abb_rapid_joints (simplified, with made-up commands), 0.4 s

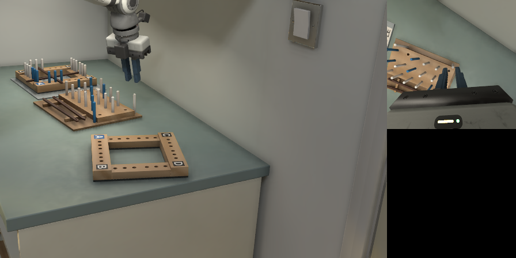R joints -21 46 62 3 57 -13, 741 275 918, 21 13 -97, 54 -84 0, 18. Torso joints 396. Base. Camera 107 -962 1303, 53 77 -36, 83 -55 5
MoveAbsJ [-21.2,46.4,61.9,3.1,57.4,-12.5], v10, fine, tool0;
g_MoveTo 17.9;
Set_torso [395.9];
Set_base [0.0,0.0,0.0];

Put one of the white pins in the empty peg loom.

MoveAbsJ [-21.5,48.3,60.8,3.1,56.1,-12.7], v50, fine, tool0;
Set_base [0.1,0.0,0.0];
